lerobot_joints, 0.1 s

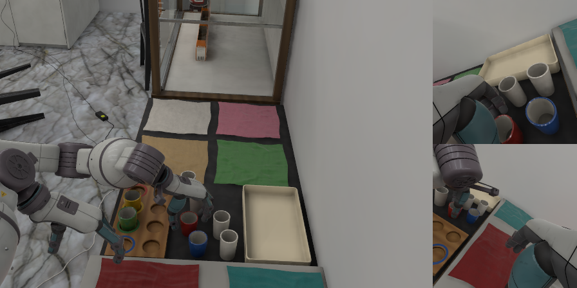R joints 136 37 -81 126 68 -96 87, 636 -9 188, 0 0 -100, 100 0 0, 119, tips 21 -14 152, 30 130 154, 6 130 155. L joints 91 33 -40 102 26 -107 61, 847 228 53, 0 -1 -100, -87 -49 0, 67, tips 21 -14 153, 30 -101 154, 6 -102 154. Torso joints 286. Base. Camera 903 -613 927, 1 81 -58, 100 3 5
{"right_j1.pos": 135.7, "right_j2.pos": 36.5, "right_j3.pos": -81.1, "right_j4.pos": 126.4, "right_j5.pos": 67.9, "right_j6.pos": -96.4, "right_j7.pos": 86.9, "right_grip.pos": 100, "right_thumb_x.pos": 21.3, "right_thumb_y.pos": -13.5, "right_thumb_z.pos": 151.9, "right_index_x.pos": 30.0, "right_index_y.pos": 129.6, "right_index_z.pos": 153.6, "right_middle_x.pos": 5.7, "right_middle_y.pos": 130.2, "right_middle_z.pos": 154.5, "left_j1.pos": 91.2, "left_j2.pos": 33.4, "left_j3.pos": -39.8, "left_j4.pos": 101.6, "left_j5.pos": 26.0, "left_j6.pos": -107.1, "left_j7.pos": 61.3, "left_grip.pos": 56, "left_thumb_x.pos": 21.3, "left_thumb_y.pos": -14.4, "left_thumb_z.pos": 153.3, "left_index_x.pos": 29.9, "left_index_y.pos": -101.4, "left_index_z.pos": 154.4, "left_middle_x.pos": 6.1, "left_middle_y.pos": -101.9, "left_middle_z.pos": 154.3, "t1.pos": 285.8, "forward.pos": 0.0, "left.pos": 0.0, "turn_left.pos": 0.0}

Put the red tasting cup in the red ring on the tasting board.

{"right_j1.pos": 135.7, "right_j2.pos": 36.5, "right_j3.pos": -81.1, "right_j4.pos": 126.4, "right_j5.pos": 67.9, "right_j6.pos": -96.4, "right_j7.pos": 86.9, "right_grip.pos": 100, "right_thumb_x.pos": 21.2, "right_thumb_y.pos": -13.5, "right_thumb_z.pos": 151.9, "right_index_x.pos": 30.0, "right_index_y.pos": 129.5, "right_index_z.pos": 153.6, "right_middle_x.pos": 5.7, "right_middle_y.pos": 130.2, "right_middle_z.pos": 154.5, "left_j1.pos": 91.2, "left_j2.pos": 33.4, "left_j3.pos": -39.8, "left_j4.pos": 101.6, "left_j5.pos": 26.0, "left_j6.pos": -107.1, "left_j7.pos": 61.3, "left_grip.pos": 50, "left_thumb_x.pos": 21.3, "left_thumb_y.pos": -19.9, "left_thumb_z.pos": 153.3, "left_index_x.pos": 29.9, "left_index_y.pos": -97.9, "left_index_z.pos": 154.4, "left_middle_x.pos": 6.1, "left_middle_y.pos": -98.4, "left_middle_z.pos": 154.3, "t1.pos": 285.9, "forward.pos": 0.0, "left.pos": 0.0, "turn_left.pos": 0.0}
